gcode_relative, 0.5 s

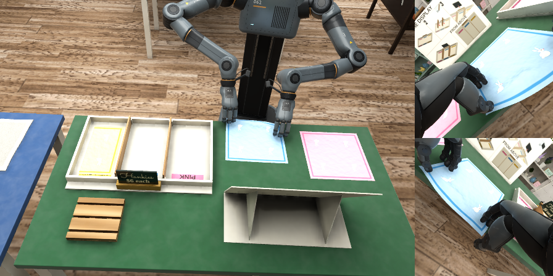R 558 -99 819, -8 -3 -100, 96 26 -8, 44, tips 17 16 124, 26 77 125, 6 77 124, -15 77 121. L 590 112 816, 1 1 -100, -100 -3 -1, 44, tips 17 -17 123, 26 -77 125, 6 -77 125, -15 -77 121. Base. Camera 1618 -32 1825, -66 -10 -74, -20 98 4

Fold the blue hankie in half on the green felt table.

T1 G91 G1 X0.0 Y0.0 Z0.0 A0.0 B0.0 C0.0 S45.5
T2 G91 G1 X0.9 Y-0.2 Z-0.3 A0.0 B-0.2 C0.0 S58.4
T2 M100 (thumb) -1.1 10.5 0.4
T2 M100 (index) 0.6 -7.9 0.0
T2 M100 (middle) 0.0 -8.0 -0.2
T2 M100 (ring) -0.7 -8.7 0.0
